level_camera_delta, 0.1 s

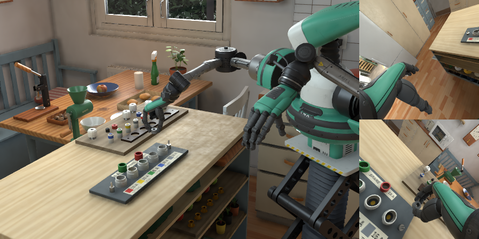R -113 651 1508, 0 100 1, -95 0 31, 17, tips 15 29 124, 23 62 126, 6 62 125, -10 43 56, -22 42 51. L 205 449 974, 0 100 0, 87 0 50, 96, tips 15 12 123, 21 -106 124, 4 -106 125, -13 -107 122, -28 -104 102. Base. Camera 747, -1 38 93, 100 2 0

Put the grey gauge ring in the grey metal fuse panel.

R523507463499484500486t500512497i499494498m500494498r500500500l501500500 L500500500 B500500500
